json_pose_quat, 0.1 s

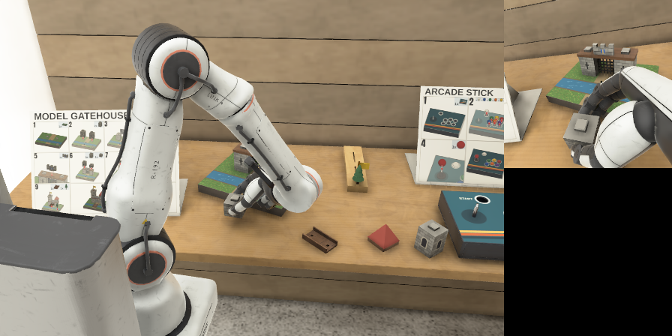R 442 -96 69, 7 69 -72, 99 -10 0, 45, tips 21 32 176, 34 98 178, 9 99 178, -14 61 80, -31 59 72. Base. Camera -521 -351 794, 83 18 -53, 21 -98 -1
{"arm": {"position": [0.442, -0.096, 0.069], "rotation": [0.250, -0.689, -0.621, -0.277], "gripper": 0.045, "thumb": [0.021, 0.032, 0.176], "index": [0.034, 0.098, 0.178], "middle": [0.009, 0.099, 0.178], "ring": [-0.014, 0.061, 0.080], "little": [-0.031, 0.059, 0.072]}, "base": [0.000, 0.000, 0.000]}

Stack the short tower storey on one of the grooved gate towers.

{"arm": {"position": [0.482, -0.111, 0.100], "rotation": [0.246, -0.698, -0.611, -0.280], "gripper": 0.030, "thumb": [0.022, 0.049, 0.174], "index": [0.033, 0.088, 0.176], "middle": [0.009, 0.092, 0.176], "little": [-0.030, 0.059, 0.073]}}
